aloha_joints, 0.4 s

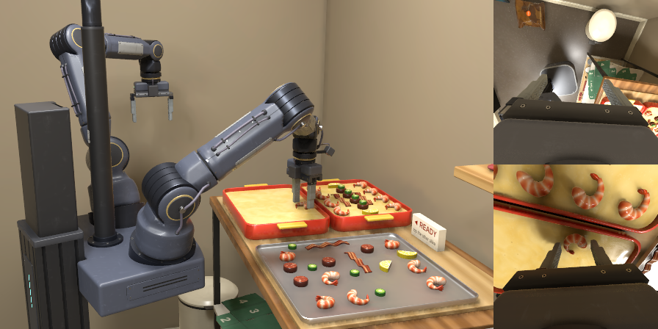R joints 4 53 33 78 -48 71 44, 548 -88 68, 0 0 -100, -3 -100 0, 58. L joints -10 -7 -31 95 -23 84 54, 311 433 265, 0 0 -100, 96 -27 0, 110. Torso joints 517. Base. Camera -488 -1331 601, 54 80 -25, 83 -56 0
[-0.169, -0.130, -0.540, 1.659, -0.395, 1.464, 0.945, 1.00, 0.065, 0.922, 0.576, 1.358, -0.837, 1.237, 0.772, 0.52, 0.517, 0.000, 0.000, 0.000]

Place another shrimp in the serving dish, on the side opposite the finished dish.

[-0.169, -0.130, -0.540, 1.659, -0.395, 1.465, 0.945, 1.00, 0.168, 0.793, 0.594, 1.384, -0.784, 1.288, 0.835, 0.52, 0.517, 0.000, 0.000, 0.000]
